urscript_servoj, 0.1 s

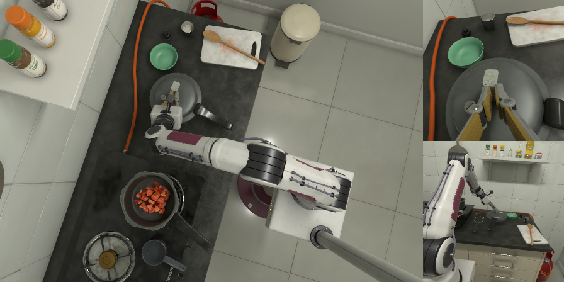R joints 0 40 85 126 -58 110, 639 -189 971, 14 -69 -71, -98 -20 0, 8. Camera 414 62 2031, 4 -12 -99, -96 -28 0
servoj([-0.0041, 0.7049, 1.4842, 2.1960, -1.0199, 1.9225])
rq_move(241)

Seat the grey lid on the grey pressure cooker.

servoj([-0.0477, 0.6087, 1.4498, 2.2526, -1.0935, 1.7983])
rq_move(255)
